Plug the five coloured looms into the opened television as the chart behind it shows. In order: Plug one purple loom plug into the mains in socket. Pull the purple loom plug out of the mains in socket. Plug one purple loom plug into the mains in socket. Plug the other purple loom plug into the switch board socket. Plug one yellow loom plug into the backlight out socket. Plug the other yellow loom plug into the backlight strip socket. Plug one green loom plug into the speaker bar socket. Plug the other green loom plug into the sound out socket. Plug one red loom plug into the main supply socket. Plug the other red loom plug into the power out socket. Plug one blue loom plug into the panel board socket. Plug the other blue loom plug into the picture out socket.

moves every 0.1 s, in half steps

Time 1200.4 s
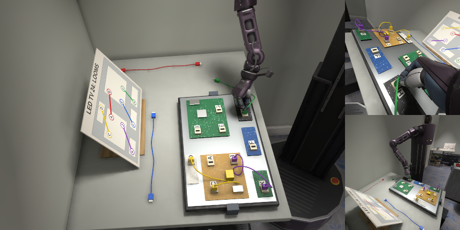C551 R558736447526593476416510447000t514536605i515547606m503537600r492535547l482535543e557638508

R506510502
R506512502
R508514502
R510514503i500499500
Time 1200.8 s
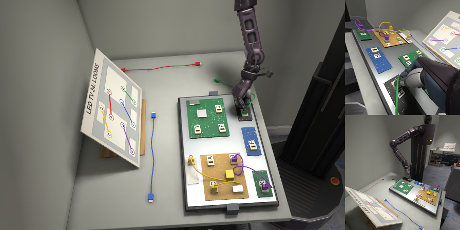C551 R558736448526593475416510447000t514536605i515546606m503537600r492535547l482535543e557638508

R507514504
R506510502
R506510502
hold
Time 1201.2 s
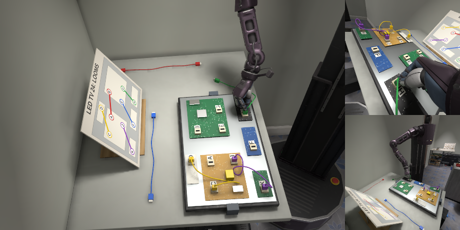C551 R559736448526593475416510447000t514536605i515546606m503537600r492535547l482535543e557639508

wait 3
R504508501
R502506499
R501502496
R499496496
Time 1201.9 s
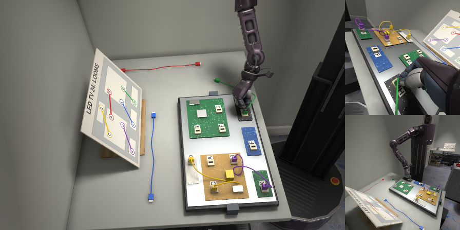C551 R559736448526593476416510447000t514536605i515546606m503537600r492535547l482535543e557639508

R497494495
R497494495i500499500
hold
hold
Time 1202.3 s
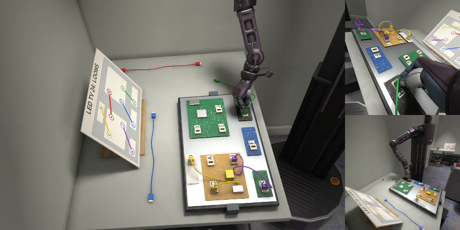C551 R558736447527593476416511447000t513536605i514548607m503537600r492535547l482535543e556638508

hold
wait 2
Rt500487499i498506498m502494478r500498508l501498506
Rt500484499i498507497m502498464
Rt500483498i498508496m502500465
